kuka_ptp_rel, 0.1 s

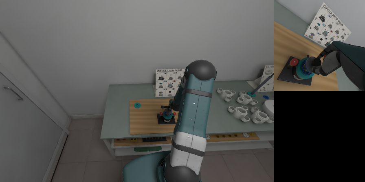R joints 27 46 122 -25 0, 506 -211 934, 1 0 -100, 89 -46 0, 20, tips 15 22 124, 15 71 125, 7 45 76. Torso joints 787. Camera 18 159 1739, 67 -12 -73, -18 -98 0

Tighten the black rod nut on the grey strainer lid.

GRIP(14.1)
SET_thumb({thumb_x -5.9, thumb_y 4.3, thumb_z 0.0})
SET_index({index_x 4.9, index_y -4.2, index_z 0.0})
